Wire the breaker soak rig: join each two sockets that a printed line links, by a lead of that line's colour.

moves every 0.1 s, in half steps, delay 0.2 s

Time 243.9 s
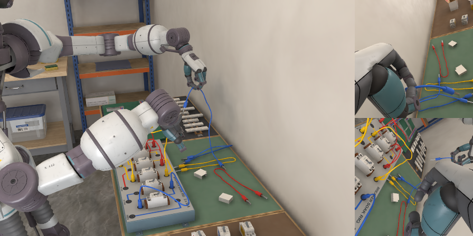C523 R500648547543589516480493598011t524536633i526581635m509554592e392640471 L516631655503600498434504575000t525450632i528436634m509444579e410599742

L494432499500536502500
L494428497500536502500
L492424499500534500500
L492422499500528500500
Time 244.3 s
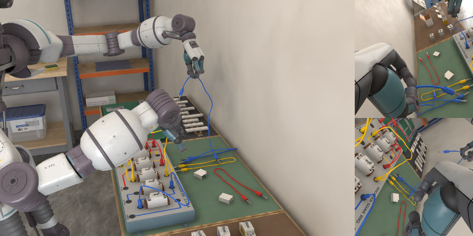C523 R500648547543589516480493598011t524536633i526581635m509554592e392640471 L515617655502600496458504590000t525450632i528436634m509444579e416597737

L492424501500518502500e530474479
L492428499502508502500
L492438499502502502500
L494452499
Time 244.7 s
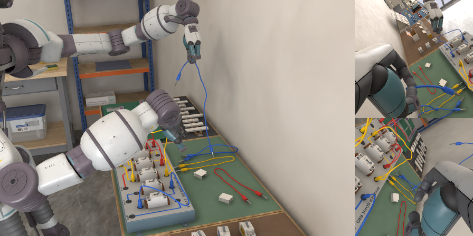C523 R500649547543589516480493598011t524536633i526581635m509554592e392640471 L513601655501600496475504597000t525450632i528436634m509444579e422593733

L498472500
L500490500
hold
hold
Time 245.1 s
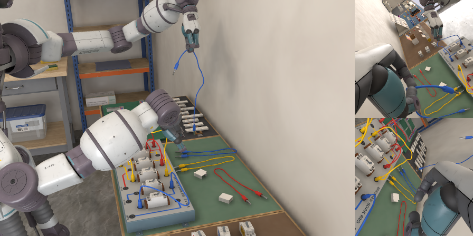C523 R500649547543589516480493598011t524536633i526581635m509554592e392640471 L512592654501600497475503597000t525450632i528436634m509444579e423591732

hold
hold
hold
hold
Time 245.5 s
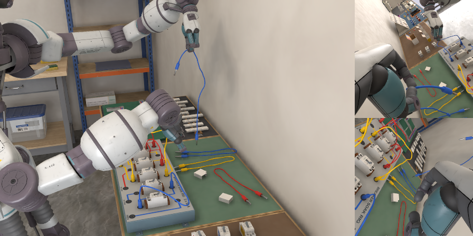C523 R500648547543589516480493598011t524536633i526581635m509554592e392640471 L512592654500600497475503597000t525450632i528436634m509444579e423591732

hold
hold
hold
hold
